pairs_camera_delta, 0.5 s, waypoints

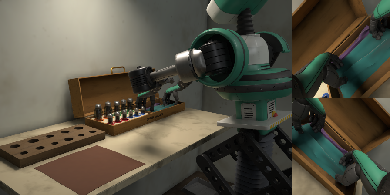R 139 50 1672, -5 98 21, -89 -14 44, 36, tips 15 21 124, 21 72 125, 4 72 125, -13 73 122, -27 75 110. L 6 71 1544, -3 98 22, 65 18 -73, 36, tips 15 -21 125, 21 -72 125, 4 -72 125, -12 -73 122, -27 -75 110. Base. Camera 1209, 2 -98 -21

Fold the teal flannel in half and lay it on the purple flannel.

R: position x=+0 y=+3 z=+1 rotation rx=+0.0 ry=+0.0 rz=+0.1 grip=+1 thumb thumb_x=+0 thumb_y=-1 thumb_z=+0 index index_x=+0 index_y=+0 index_z=+0 middle middle_x=+0 middle_y=+0 middle_z=+0 ring ring_x=-1 ring_y=+0 ring_z=+0 little little_x=+0 little_y=+0 little_z=+0 | L: position x=+0 y=+3 z=+1 grip=-1 thumb thumb_x=+0 thumb_y=+0 thumb_z=+0 index index_x=+0 index_y=+0 index_z=+0 middle middle_x=+0 middle_y=+0 middle_z=+0 ring ring_x=+0 ring_y=+0 ring_z=+0 little little_x=-1 little_y=-1 little_z=+0 | base forward=+0 left=+0 turn_left=+0.0
